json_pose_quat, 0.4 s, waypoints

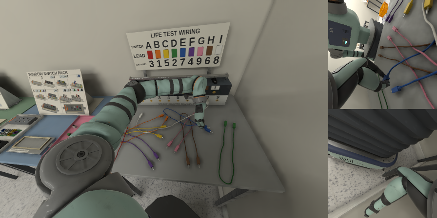R 57 -299 383, -21 -43 -88, 50 73 -47, 81, tips 13 -10 103, 18 89 104, 3 90 105. L 490 162 901, 13 -38 -92, 94 34 0, 1, tips 13 -30 104, 13 -50 105, 6 -38 53. Base. Head 41 37. Camera 138 57 1348, 51 52 -68, 65 -76 -10
{"right": {"position": [0.057, -0.299, 0.383], "rotation": [0.041, -0.281, -0.928, 0.242], "gripper": 0.081, "thumb": [0.013, -0.010, 0.103], "index": [0.018, 0.089, 0.104], "middle": [0.003, 0.090, 0.105]}, "left": {"position": [0.490, 0.162, 0.901], "rotation": [0.167, 0.562, 0.801, -0.118], "gripper": 0.001, "thumb": [0.013, -0.030, 0.104], "index": [0.013, -0.050, 0.105], "middle": [0.006, -0.038, 0.053]}, "base": [0.000, 0.000, 0.000], "head": [0.712, 0.640]}

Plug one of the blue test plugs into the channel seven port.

{"right": {"rotation": [0.041, -0.281, -0.928, 0.241]}, "left": {"position": [0.518, 0.184, 0.904], "rotation": [0.196, 0.377, 0.902, -0.082], "gripper": 0.000, "thumb": [0.014, -0.038, 0.101], "index": [0.014, -0.043, 0.103], "middle": [0.006, -0.037, 0.053]}}
